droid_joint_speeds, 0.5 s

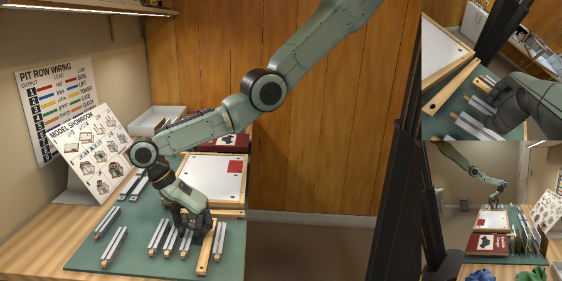R joints -25 41 32 11 -103 -158, 539 229 44, 10 0 -100, -99 -4 -10, 27, tips 20 33 149, 31 80 150, 8 79 149, -14 48 80. Torso joints 843. Base. Camera 329 914 581, 19 -92 -36, -98 -19 -3

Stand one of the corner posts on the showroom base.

[0.00, 0.05, -0.15, 0.00, 0.09, -0.02, 0.76, 0.000, 0.000, 0.000, 0.000, 0.000, 0.000, 0.000, 0.000, 0.000, 0.000, 0.000, 0.000, 0.000, 0.000, 0.000, 0.000]
